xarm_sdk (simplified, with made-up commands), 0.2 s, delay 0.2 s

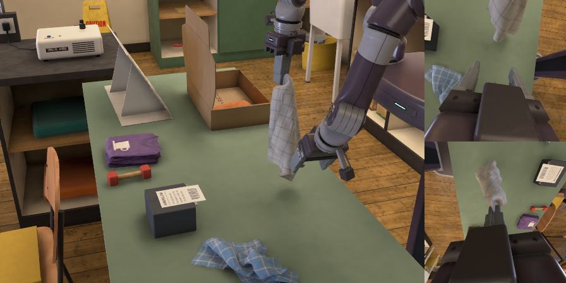R 443 -43 335, 9 -1 -100, 94 34 8, 2. L 437 154 186, 4 -58 -81, -100 0 -5, 66. Base. Camera 924 1137 815, -22 -86 -47, -97 25 -1
right.set_servo_cartesian([443.1, -43.4, 335.3, 175.5, 2.2, 109.7])
right.set_gripper_position(16)
left.set_servo_cartesian([437.1, 153.9, 186.5, -176.5, -35.6, -92.2])
left.set_gripper_position(600)
base.move(0.0, 0.0, 0.0)

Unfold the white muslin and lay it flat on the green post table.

right.set_servo_cartesian([442.5, -41.9, 338.4, 175.7, 2.2, 115.5])
right.set_gripper_position(30)
left.set_servo_cartesian([434.3, 131.6, 174.3, -175.4, -43.0, -92.9])
base.move(0.1, 0.1, 0.0)
